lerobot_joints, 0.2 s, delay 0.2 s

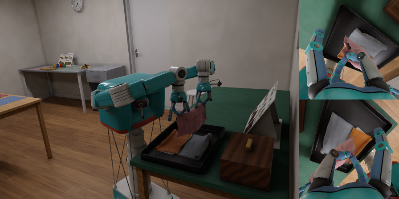R joints 105 40 -67 88 -76 100 72, 469 -84 212, 1 0 -100, -100 0 -1, 0, tips 0 -4 119, 76 0 122, 0 9 118, -75 0 121. L joints 101 47 -65 90 -76 102 68, 476 131 213, 0 0 -100, 100 0 0, 0, tips 0 0 120, 75 0 122, 0 -11 120, -76 0 121. Torso joints 322. Base. Camera 1140 -931 635, -69 66 -29, 71 70 -8
{"right_j1.pos": 104.6, "right_j2.pos": 40.1, "right_j3.pos": -67.3, "right_j4.pos": 87.7, "right_j5.pos": -75.5, "right_j6.pos": 100.4, "right_j7.pos": 72.2, "right_grip.pos": 0, "right_thumb_x.pos": 0.0, "right_thumb_y.pos": -4.2, "right_thumb_z.pos": 119.2, "right_index_x.pos": 75.9, "right_index_y.pos": 0.0, "right_index_z.pos": 121.5, "right_middle_x.pos": 0.0, "right_middle_y.pos": 8.7, "right_middle_z.pos": 118.0, "right_ring_x.pos": -75.5, "right_ring_y.pos": 0.0, "right_ring_z.pos": 121.4, "left_j1.pos": 101.3, "left_j2.pos": 46.8, "left_j3.pos": -65.3, "left_j4.pos": 90.5, "left_j5.pos": -75.7, "left_j6.pos": 102.0, "left_j7.pos": 67.9, "left_grip.pos": 0, "left_thumb_x.pos": 0.0, "left_thumb_y.pos": 0.0, "left_thumb_z.pos": 120.4, "left_index_x.pos": 75.2, "left_index_y.pos": 0.0, "left_index_z.pos": 121.5, "left_middle_x.pos": 0.0, "left_middle_y.pos": -11.0, "left_middle_z.pos": 119.9, "left_ring_x.pos": -75.7, "left_ring_y.pos": 0.0, "left_ring_z.pos": 121.4, "t1.pos": 322.0, "forward.pos": 0.0, "left.pos": 0.0, "turn_left.pos": 0.0}

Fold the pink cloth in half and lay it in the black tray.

{"right_j1.pos": 104.6, "right_j2.pos": 40.3, "right_j3.pos": -67.2, "right_j4.pos": 88.1, "right_j5.pos": -75.5, "right_j6.pos": 100.4, "right_j7.pos": 72.4, "right_grip.pos": 0, "right_thumb_x.pos": 0.0, "right_thumb_y.pos": 18.4, "right_thumb_z.pos": 99.3, "right_index_x.pos": 75.6, "right_index_y.pos": 0.0, "right_index_z.pos": 121.7, "right_middle_x.pos": 0.0, "right_middle_y.pos": -21.4, "right_middle_z.pos": 90.7, "right_ring_x.pos": -75.6, "right_ring_y.pos": 0.0, "right_ring_z.pos": 121.6, "left_j1.pos": 101.5, "left_j2.pos": 46.7, "left_j3.pos": -65.3, "left_j4.pos": 90.5, "left_j5.pos": -75.6, "left_j6.pos": 102.1, "left_j7.pos": 68.1, "left_grip.pos": 0, "left_thumb_x.pos": 0.0, "left_thumb_y.pos": -25.0, "left_thumb_z.pos": 96.4, "left_index_x.pos": 75.9, "left_index_y.pos": 0.0, "left_index_z.pos": 121.6, "left_middle_x.pos": 0.0, "left_middle_y.pos": 22.9, "left_middle_z.pos": 89.0, "left_ring_x.pos": -75.7, "left_ring_y.pos": 0.0, "left_ring_z.pos": 121.3, "t1.pos": 321.9, "forward.pos": 16.8, "left.pos": -1.1, "turn_left.pos": 2.0}
